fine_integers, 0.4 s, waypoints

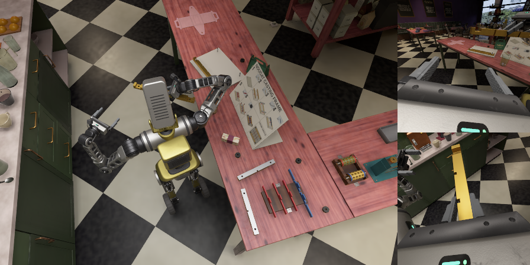R 279 -88 1313, 54 65 -53, 77 -64 0, 28. L 292 270 1281, 60 -79 -11, -79 -57 -23, 110. Base. Camera -724 102 2547, 46 -18 -87, -43 -90 -3
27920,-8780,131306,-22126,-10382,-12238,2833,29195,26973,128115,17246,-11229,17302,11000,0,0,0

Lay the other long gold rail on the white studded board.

27920,-8771,131446,-22104,-10396,-12263,40,29133,26972,128130,17242,-11229,17303,11000,12473,-19,-46
